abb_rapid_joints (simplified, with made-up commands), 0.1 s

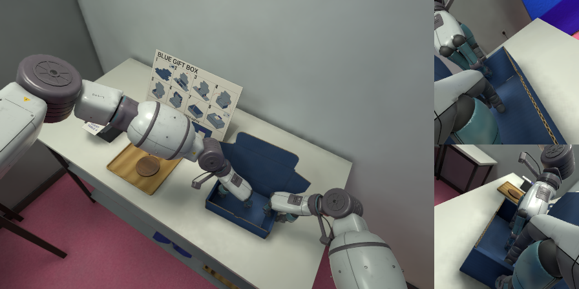R joints 57 39 -56 81 98 -69 -69, 667 -139 57, 0 11 -99, -7 99 10, 3, tips 24 41 152, 25 73 153, 9 56 78. L joints 95 30 -121 89 -72 22 139, 656 7 23, 9 2 -100, -14 99 0, 47, tips 22 -12 153, 21 -105 154, 8 -54 93. Torso joints 555. Camera 264 -98 883, 53 28 -80, 54 -84 7
T_ROB_R: MoveAbsJ [57.2,39.1,-56.5,81.3,97.6,-68.9,-69.2], v10, fine, tool0;
T_ROB_R: g_MoveTo 2.6;
T_ROB_R: Set_thumb [23.6,41.4,152.5];
T_ROB_R: Set_index [24.7,73.2,152.8];
T_ROB_R: Set_middle [8.7,55.7,78.4];
T_ROB_L: MoveAbsJ [94.7,30.4,-120.6,89.2,-71.8,22.1,138.9], v10, fine, tool0;
T_ROB_L: g_MoveTo 47.3;
T_ROB_L: Set_thumb [21.8,-12.0,153.3];
T_ROB_L: Set_index [20.7,-105.2,154.1];
T_ROB_L: Set_middle [8.3,-54.2,93.1];
Set_torso [554.6];

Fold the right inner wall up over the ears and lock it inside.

T_ROB_R: MoveAbsJ [60.1,37.9,-60.5,81.8,90.2,-70.1,-63.6], v200, fine, tool0;
T_ROB_R: g_MoveTo 0.0;
T_ROB_R: Set_thumb [25.6,47.4,151.5];
T_ROB_R: Set_index [23.7,72.2,152.8];
T_ROB_L: MoveAbsJ [92.9,30.5,-119.8,87.6,-71.3,21.8,136.8], v200, fine, tool0;
T_ROB_L: g_MoveTo 45.4;
T_ROB_L: Set_thumb [24.8,-13.0,154.3];
T_ROB_L: Set_index [21.7,-102.2,155.1];
T_ROB_L: Set_middle [8.4,-54.2,93.2];
Set_torso [551.8];
